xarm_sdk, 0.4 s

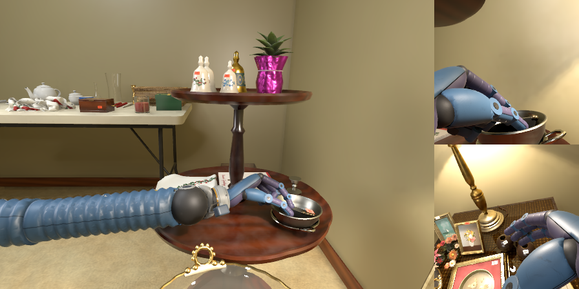R 609 23 258, 11 82 -57, 96 -23 -15, 116, tips 15 -27 139, 23 111 142, 6 111 142, -11 111 137. L 785 699 54, 88 -12 -46, -44 -59 -68, 0, tips 19 -33 144, 15 -51 142, 6 -37 68, -9 -36 58. Camera 596 189 344, 4 97 -25, 100 -3 1
right.set_servo_cartesian([609.3, 23.2, 257.6, -165.4, -54.3, 64.7])
right.set_gripper_position(850)
right.move_thumb(15.0, -27.0, 138.7)
right.move_index(23.0, 110.7, 142.2)
right.move_middle(6.1, 110.9, 142.1)
right.move_ring(-10.5, 111.5, 137.5)
left.set_servo_cartesian([785.4, 699.0, 53.7, -124.4, -35.1, -76.5])
left.set_gripper_position(0)
left.move_thumb(18.9, -32.7, 144.2)
left.move_index(14.8, -51.0, 141.8)
left.move_middle(6.4, -36.8, 67.7)
left.move_ring(-9.5, -35.7, 58.0)

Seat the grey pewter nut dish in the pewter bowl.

right.set_servo_cartesian([609.4, 23.1, 257.6, -165.4, -54.3, 64.7])
left.set_servo_cartesian([780.6, 693.1, 71.4, -124.3, -35.1, -76.5])
left.set_gripper_position(28)
left.move_thumb(14.3, -24.5, 143.9)
left.move_index(14.8, -55.6, 142.0)
left.move_middle(6.3, -33.3, 74.8)
left.move_ring(-8.5, -33.0, 67.2)
